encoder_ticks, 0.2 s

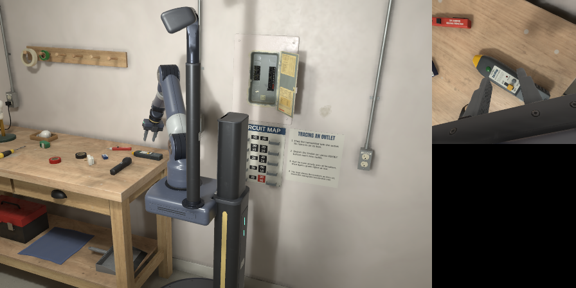R joints 48 50 73 19 41 -17, 489 -408 107, 36 -7 -93, -66 -72 -20, 41. Torso joints 588. Base. Camera -623 1326 806, 35 -87 -34, -92 -38 2
2597,2611,2882,2269,2518,1855,41,588,0,0,2048

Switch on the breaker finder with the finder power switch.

2612,2615,2899,2336,2500,1638,41,588,0,0,2048
